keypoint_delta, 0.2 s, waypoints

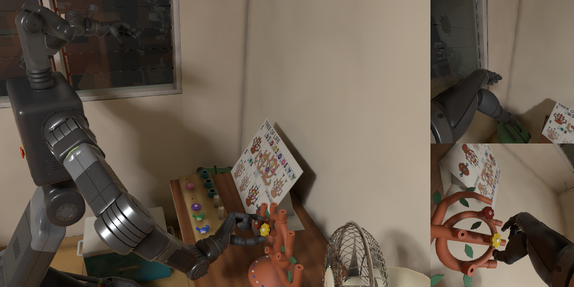R 136 754 843, 100 1 5, -5 -32 95, 33, tips 15 14 124, 15 80 125, 6 44 69, -10 41 60, -22 40 55. L -329 395 1535, 75 66 0, -28 32 -91, 96, tips 15 12 123, 21 -106 124, 4 -106 125, -13 -107 122, -28 -104 102. Base. Camera 971, 0 49 87, 100 -1 0

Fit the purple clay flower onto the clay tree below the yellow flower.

R465489514499509495499507504t500499500i500501500m500500504r500499505l500500502 L500500500499500500499500500 B500500500
